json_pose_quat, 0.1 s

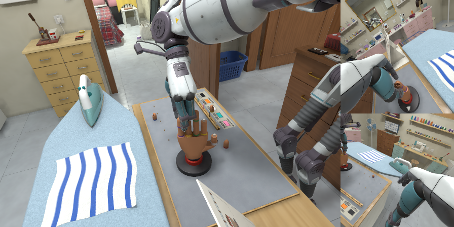R 662 -364 267, -6 25 -97, 97 24 0, 119, tips 21 -14 152, 30 130 154, 6 130 154. L 770 200 199, 2 3 -100, 6 -100 -3, 19, tips 22 -30 153, 23 -85 155, 9 -54 92. Camera 872 660 573, -13 -79 -60, -97 22 -10
{"right": {"position": [0.662, -0.364, 0.267], "rotation": [0.104, -0.612, -0.780, -0.080], "gripper": 0.119, "thumb": [0.021, -0.014, 0.152], "index": [0.030, 0.130, 0.154], "middle": [0.006, 0.130, 0.154]}, "left": {"position": [0.770, 0.200, 0.199], "rotation": [0.017, -0.999, -0.028, -0.012], "gripper": 0.019, "thumb": [0.022, -0.030, 0.153], "index": [0.023, -0.085, 0.155], "middle": [0.009, -0.054, 0.092]}}

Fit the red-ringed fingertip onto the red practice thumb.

{"right": {"thumb": [0.021, -0.013, 0.152], "middle": [0.006, 0.130, 0.155]}, "left": {"position": [0.770, 0.200, 0.210], "middle": [0.009, -0.054, 0.093]}}
